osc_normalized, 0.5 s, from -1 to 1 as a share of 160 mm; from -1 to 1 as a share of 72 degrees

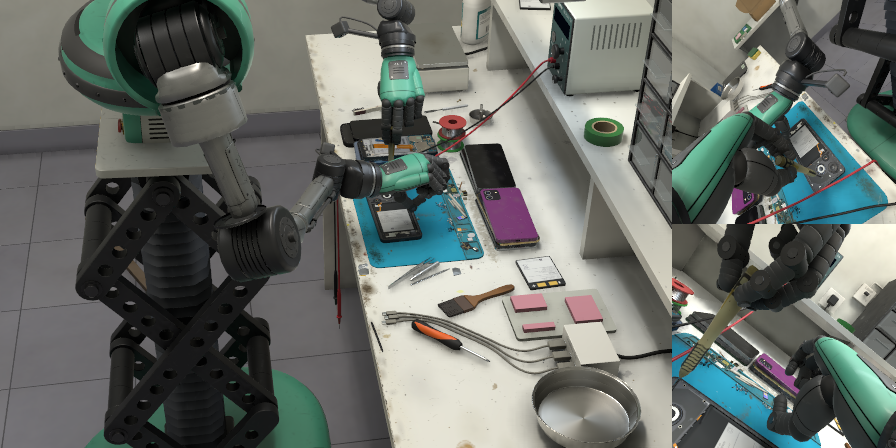R 429 51 816, 61 12 -79, 77 16 62, 16, tips 17 25 106, 17 68 107, 6 44 74, -10 41 66, -21 39 60. L 365 143 891, 1 -5 -100, 10 99 -5, 6, tips 15 -36 125, 23 -56 125, 7 -58 126, -10 -42 58, -22 -41 53. Base. Camera 75 -1509 1888, 9 81 -58, 99 -12 -1

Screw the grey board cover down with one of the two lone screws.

[0.000, 0.000, 0.000, 0.000, 0.000, 0.000, 0.67, 0.000, 0.000, 0.000, 0.000, 0.000, 0.000, 0.000, 0.000, 0.000, 0.000, 0.000, 0.000, 0.000, 0.000, 0.000, 0.002, 0.001, -0.003, -0.007, 0.000, -0.001, 1.00, 0.001, 0.015, 0.003, 0.004, -0.009, 0.003, 0.001, -0.011, 0.003, 0.003, 0.007, 0.025, 0.006, 0.000, 0.013, 0.000, 0.000, 0.000]
